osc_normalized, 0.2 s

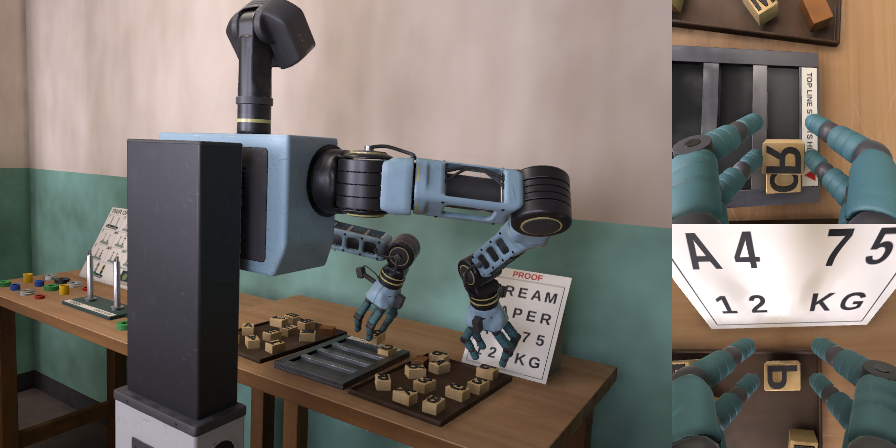R 513 -292 57, 41 -2 -91, -4 -100 0, 47, tips 19 -32 131, 19 31 131, -19 32 131, -19 -31 131. L 451 -12 67, 9 41 -91, 99 0 10, 35, tips 19 26 131, 19 -26 131, -19 -27 131, -19 26 131. Base. Camera -718 -772 484, 79 60 -12, 60 -80 4

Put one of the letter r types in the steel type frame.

[0.000, 0.004, 0.000, 0.000, 0.000, 0.000, 0.15, 0.000, 0.000, 0.000, 0.000, 0.000, 0.000, 0.000, 0.000, 0.000, 0.000, 0.000, 0.000, 0.001, 0.005, -0.001, 0.000, 0.000, 0.000, 0.36, 0.000, 0.000, 0.000, 0.000, 0.000, 0.000, 0.000, 0.007, -0.001, 0.000, 0.000, 0.000, 0.000, 0.000, 0.000]
